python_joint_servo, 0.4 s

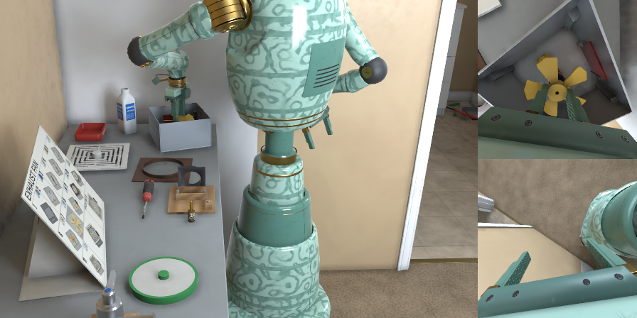R joints -49 1 -2 123 134 108 151, 12 -276 799, -29 -20 -94, -1 98 -21, 110. L joints 64 22 -96 86 89 -85 -70, 420 87 879, 0 -1 -100, 28 -96 1, 35. Torso joints 450. Base. Camera -1052 1364 1579, 61 -67 -41, -73 -68 2
right.servo_j([-0.858, 0.018, -0.038, 2.146, 2.331, 1.880, 2.643])
right.gripper.move(0.110)
left.servo_j([1.124, 0.392, -1.673, 1.506, 1.551, -1.490, -1.214])
left.gripper.move(0.035)
torso.move(0.450)
base.move(0.000, 0.000, 0.000)

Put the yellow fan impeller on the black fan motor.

left.servo_j([1.108, 0.384, -1.672, 1.480, 1.536, -1.473, -1.225])
left.gripper.move(0.024)
